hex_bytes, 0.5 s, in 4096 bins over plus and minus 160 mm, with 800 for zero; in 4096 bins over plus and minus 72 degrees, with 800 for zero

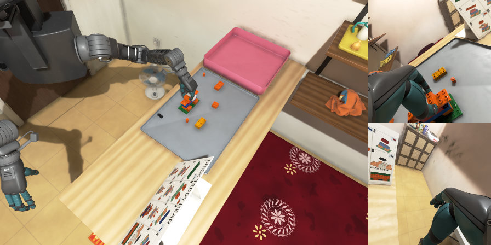R -470 770 220, 0 100 0, 21 0 -98, 96, tips 15 -12 123, 21 106 124, 4 106 125, -13 107 122. L 67 902 762, 1 100 -1, -79 1 61, 15, tips 15 -26 124, 15 -67 125, 6 -45 63, -10 -43 56. Base. Camera 1781, 5 83 55, 100 -5 0

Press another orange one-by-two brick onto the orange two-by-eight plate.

800800800800800800000800800800800800800800800800800800800809810868800800800FFC800800800800800800800800800800800800800800800
